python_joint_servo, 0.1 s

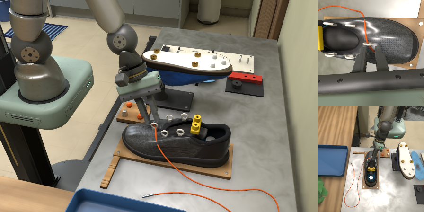R joints -26 10 -40 138 -26 8 96, 446 -121 94, 41 -26 -88, -91 -17 -37, 16. Torso joints 466. Camera 603 -713 649, -17 75 -64, 97 24 1
arm.servo_j([-0.456, 0.174, -0.694, 2.412, -0.452, 0.136, 1.680])
arm.gripper.move(0.016)
torso.move(0.466)

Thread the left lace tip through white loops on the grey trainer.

arm.servo_j([-0.607, 0.184, -0.854, 2.453, -0.599, 0.057, 1.673])
